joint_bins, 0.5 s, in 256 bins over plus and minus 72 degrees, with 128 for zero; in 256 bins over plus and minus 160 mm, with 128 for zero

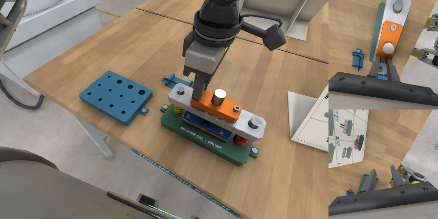R joints 135 80 -106 132 -66 106 119, 280 -300 217, 1 0 -100, -91 -42 -1, 41. L joints 105 23 -95 110 103 -86 166, 364 34 143, 0 -1 -100, -99 17 0, 21. Torso joints 401. Base. Head 20 54. Camera 108 25 404, 55 20 -81, 34 -94 0

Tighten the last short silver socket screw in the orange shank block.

128 128 128 128 128 128 128 94 122 128 134 128 124 122 28 0 128 128 128 128 128 128
